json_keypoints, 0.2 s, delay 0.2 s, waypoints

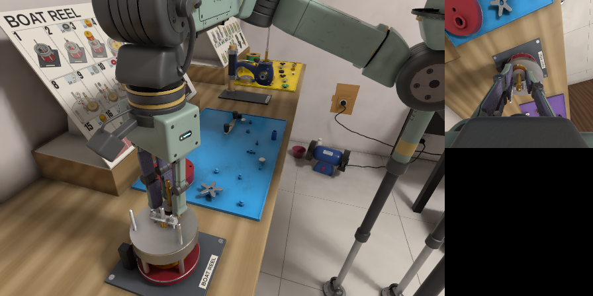R 676 238 117, 0 0 -100, -82 57 0, 24. Camera 586 512 387, 5 -84 -55, -100 -6 1
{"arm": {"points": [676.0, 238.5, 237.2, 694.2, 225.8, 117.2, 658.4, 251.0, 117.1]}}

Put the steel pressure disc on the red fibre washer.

{"arm": {"points": [676.0, 238.8, 234.6, 684.3, 232.6, 114.7, 668.0, 244.1, 114.6]}}
